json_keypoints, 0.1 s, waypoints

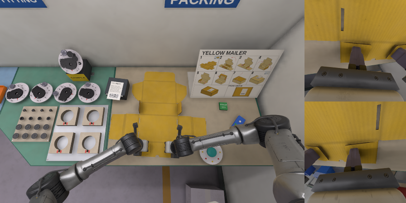R 240 -113 22, 5 22 -97, -25 -94 -23, 0. L 278 29 20, -6 -22 -97, -24 -94 23, 0. Base. Head -11 69. Camera 215 -11 835, 36 -7 -93, -20 -98 0
{"right": {"points": [233.7, -139.5, 139.2, 242.7, -103.7, 24.6, 237.8, -122.6, 20.0]}, "left": {"points": [284.5, 55.7, 137.2, 275.1, 19.5, 22.8, 279.9, 38.4, 18.1]}, "base": [0.0, 0.0, 0.000], "head": [-0.199, 1.198]}

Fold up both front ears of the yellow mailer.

{"right": {"points": [233.1, -140.1, 136.3, 242.4, -103.6, 22.0, 237.5, -122.5, 17.3]}, "left": {"points": [284.9, 56.4, 136.2, 275.3, 20.1, 21.8, 280.2, 39.0, 17.1]}, "base": [-0.3, -0.1, 0.001], "head": [-0.202, 1.197]}
